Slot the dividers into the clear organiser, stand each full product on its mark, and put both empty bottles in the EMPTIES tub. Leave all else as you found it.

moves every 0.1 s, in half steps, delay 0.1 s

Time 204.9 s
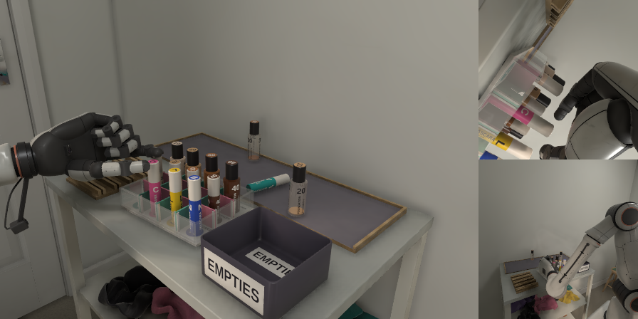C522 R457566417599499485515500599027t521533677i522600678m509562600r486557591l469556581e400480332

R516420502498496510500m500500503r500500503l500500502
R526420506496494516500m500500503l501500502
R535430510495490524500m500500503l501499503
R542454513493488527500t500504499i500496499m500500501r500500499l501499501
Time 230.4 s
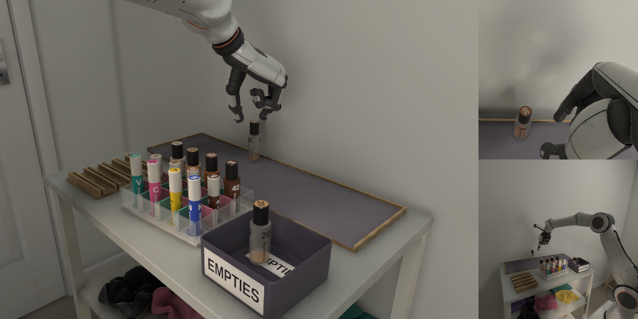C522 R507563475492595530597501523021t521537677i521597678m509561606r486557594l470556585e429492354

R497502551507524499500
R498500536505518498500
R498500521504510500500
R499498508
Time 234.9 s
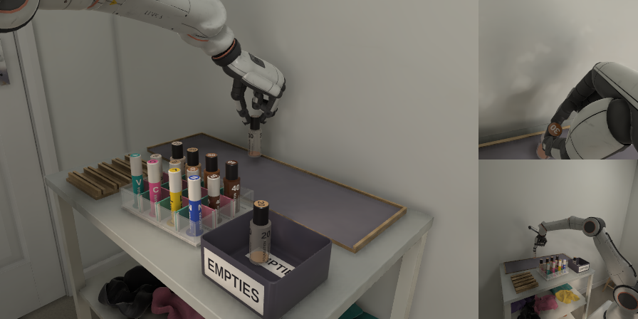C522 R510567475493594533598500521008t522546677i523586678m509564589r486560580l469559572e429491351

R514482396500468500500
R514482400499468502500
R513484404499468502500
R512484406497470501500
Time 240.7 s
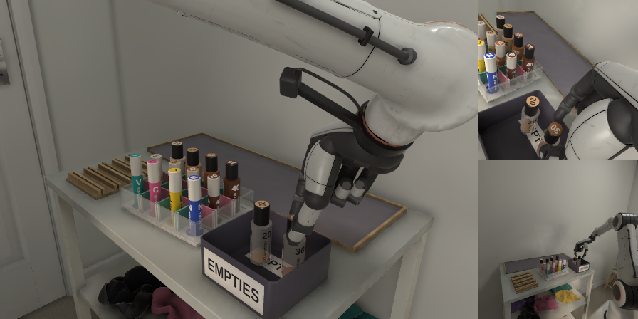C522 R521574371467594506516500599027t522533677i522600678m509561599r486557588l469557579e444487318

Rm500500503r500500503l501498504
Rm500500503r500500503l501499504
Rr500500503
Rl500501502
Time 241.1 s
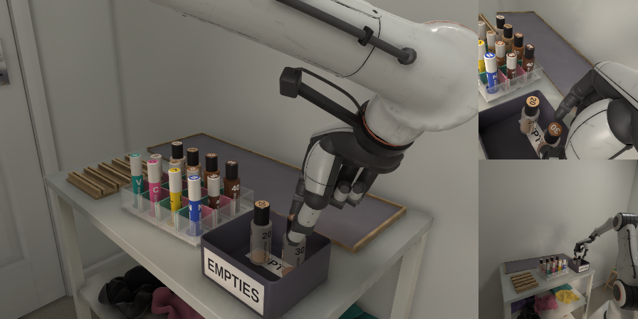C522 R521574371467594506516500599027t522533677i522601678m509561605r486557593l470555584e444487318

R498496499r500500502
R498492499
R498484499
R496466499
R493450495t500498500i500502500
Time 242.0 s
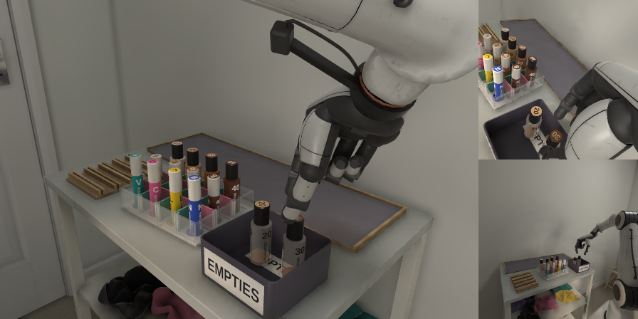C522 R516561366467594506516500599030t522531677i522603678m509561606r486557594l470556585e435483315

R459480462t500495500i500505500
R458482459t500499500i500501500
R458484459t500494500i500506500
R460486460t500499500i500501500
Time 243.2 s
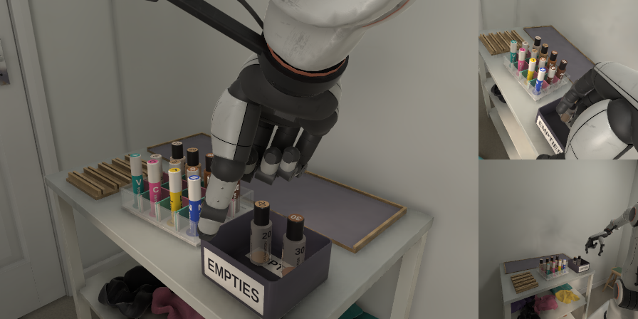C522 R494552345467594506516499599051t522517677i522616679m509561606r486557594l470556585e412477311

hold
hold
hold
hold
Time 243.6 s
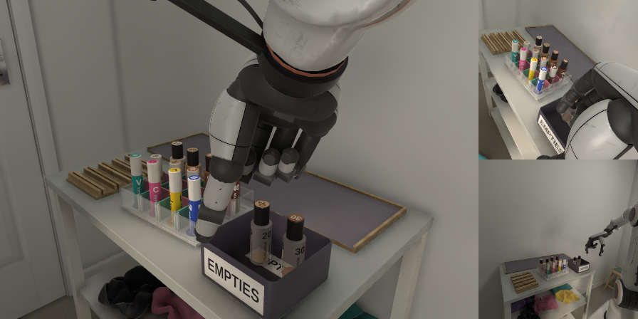C522 R494552345467594506516500599051t522517677i522616679m509561606r486557594l470556585e412477311

hold
hold
hold
hold
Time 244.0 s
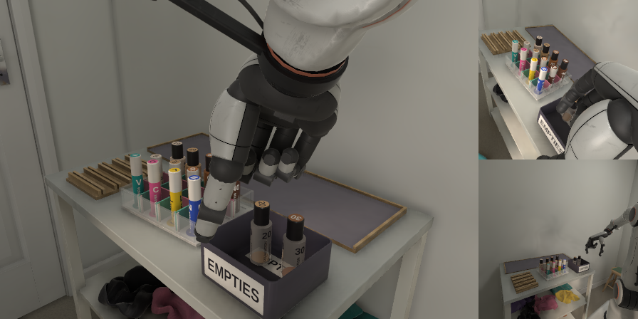C522 R494552345467594506516500599051t522517677i522616679m509561606r486557594l470556585e412477311

hold
hold
hold
hold
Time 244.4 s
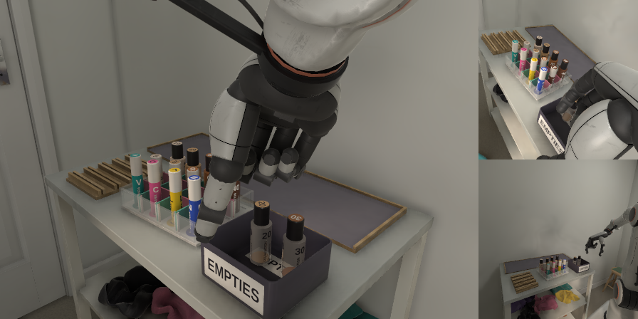C522 R494552345467594506516500599051t522517677i522616679m509561606r486557594l470556585e412477311

done
